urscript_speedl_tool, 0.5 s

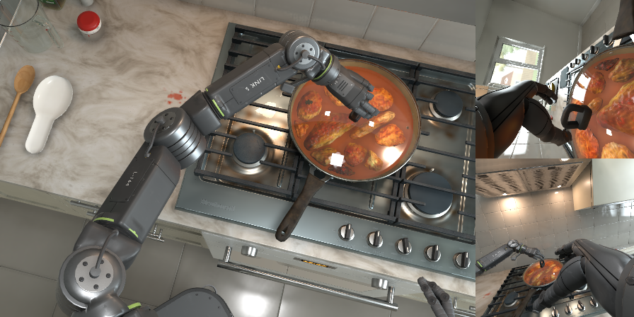R 248 741 4, -50 56 66, 67 -24 71, 81, tips 13 -10 103, 18 89 104, 3 90 105, -11 90 102, -24 88 86. L 262 923 430, 55 81 19, -58 21 79, 60, tips 12 -3 104, 20 -76 105, 5 -75 105, -9 -34 55, -18 -34 49. Camera 1129, 0 95 31, 100 0 0

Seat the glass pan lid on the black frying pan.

speedl(in_tool([0.001, -0.001, 0.000, 0.00, 0.00, 0.00]), a=5) # right
rq_move(0) # right
set_thumb([0.000, 0.000, 0.000]) # right
set_index([0.000, 0.000, 0.000]) # right
set_middle([0.000, 0.000, 0.000]) # right
set_ring([0.000, 0.000, 0.000]) # right
set_little([0.000, 0.000, 0.000]) # right
speedl(in_tool([0.006, -0.019, -0.171, 0.00, 0.00, 0.00]), a=5) # left
rq_move(65) # left
set_thumb([0.000, 0.000, 0.000]) # left
set_index([0.000, 0.000, 0.000]) # left
set_middle([0.000, 0.000, 0.000]) # left
set_ring([0.000, 0.000, 0.000]) # left
set_little([0.000, 0.000, 0.000]) # left
